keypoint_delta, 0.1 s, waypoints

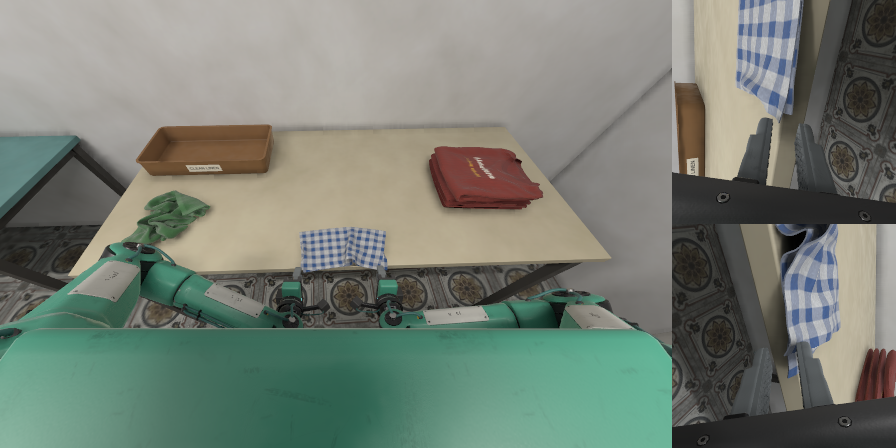R 142 682 285, 1 47 88, -1 -88 47, 22. L -120 676 277, 0 46 89, -1 89 -46, 20. Base. Head 0 55. Camera 1486, 0 82 57, 100 0 0

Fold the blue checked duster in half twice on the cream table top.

R500500502500502500500502500 L500502506500501500500502500
